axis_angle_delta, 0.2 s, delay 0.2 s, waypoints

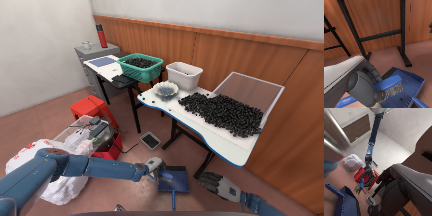R 432 -290 229, 44 62 -65, 16 65 74, 79, tips 21 16 177, 30 117 178, 6 117 178, -18 118 173, -39 121 155. L 551 -3 155, -8 -35 -93, -91 41 -8, 30, tips 21 -37 177, 30 -88 178, 5 -88 178, -18 -87 173, -40 -86 155. Head 0 40. Camera 139 -2 1160, 76 0 -65, 0 -100 0

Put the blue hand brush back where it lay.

right position: 0.0 0.0 0.0; gripper: 8.0; thumb: 0.0 0.0 0.0; index: 0.0 0.0 0.0; middle: 0.0 0.0 0.0; ring: 0.0 0.0 0.0; little: 0.0 0.0 0.0
left position: -2.3 4.6 0.1; rotation: -0.09 0.10 -0.99 6.1; gripper: 1.5; thumb: -0.1 -3.3 -1.1; index: -0.1 1.9 -0.6; middle: 0.0 0.9 -0.4; ring: 0.1 0.4 -0.1; little: 0.0 0.2 0.0
head: -0.4 0.9
